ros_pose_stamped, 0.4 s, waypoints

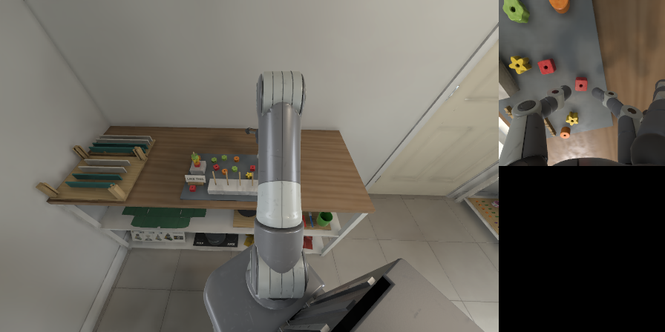R 557 -339 70, 0 0 -100, 60 -80 0, 37, tips 0 -32 176, 30 124 157, 0 29 178, -30 125 157. Base. Head -33 49. Camera 5 114 788, 55 -36 -75, -55 -84 0
pose: {position: {x: 0.5573, y: -0.3389, z: 0.0698}, orientation: {x: 0.949, y: 0.315, z: 0.002, w: 0.000}}
gripper: {position: 0.0373}
thumb: {thumb_x: 0.0000, thumb_y: -0.0317, thumb_z: 0.1756}
index: {index_x: 0.0303, index_y: 0.1245, index_z: 0.1570}
middle: {middle_x: 0.0000, middle_y: 0.0289, middle_z: 0.1781}
ring: {ring_x: -0.0303, ring_y: 0.1248, ring_z: 0.1568}
base: {forward: 0.0000, left: 0.0000, turn_left: 0.000}
head: {pan: -0.578, tilt: 0.854}

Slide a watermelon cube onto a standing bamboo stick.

pose: {position: {x: 0.5574, y: -0.3392, z: 0.0341}, orientation: {x: 0.949, y: 0.315, z: 0.002, w: 0.000}}
gripper: {position: 0.0378}
thumb: {thumb_x: 0.0000, thumb_y: -0.0316, thumb_z: 0.1757}
index: {index_x: 0.0303, index_y: 0.1253, index_z: 0.1567}
middle: {middle_x: 0.0000, middle_y: 0.0292, middle_z: 0.1782}
ring: {ring_x: -0.0303, ring_y: 0.1249, ring_z: 0.1564}
head: {pan: -0.577, tilt: 0.854}
